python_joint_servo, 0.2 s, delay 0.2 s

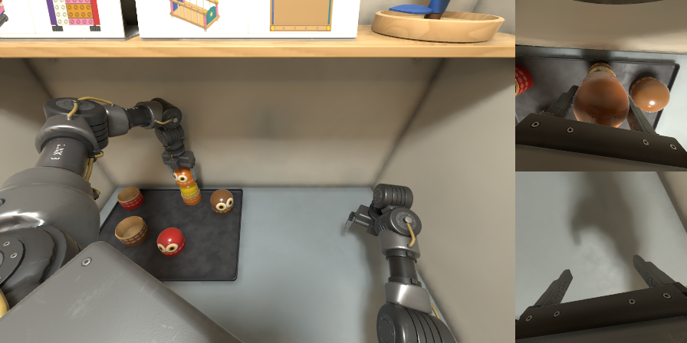R joints 37 -9 -10 70 -5 -108 18, 612 -117 102, 0 0 -100, 0 -100 0, 110. L joints 90 61 -111 68 -71 8 116, 505 595 155, 0 0 -100, 31 -95 0, 80. Torso joints 797. Base. Head 29 43. Camera 123 40 739, 64 35 -68, 48 -88 0
right.servo_j([0.644, -0.166, -0.170, 1.225, -0.091, -1.888, 0.322])
right.gripper.move(0.110)
left.servo_j([1.570, 1.060, -1.931, 1.181, -1.232, 0.135, 2.032])
left.gripper.move(0.080)
torso.move(0.797)
base.move(0.000, 0.000, 0.000)
head.move(0.498, 0.750)

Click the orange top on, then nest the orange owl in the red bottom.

right.servo_j([0.645, -0.166, -0.170, 1.223, -0.091, -1.888, 0.322])
left.servo_j([1.511, 1.045, -1.928, 1.152, -1.181, 0.136, 2.027])
left.gripper.move(0.070)
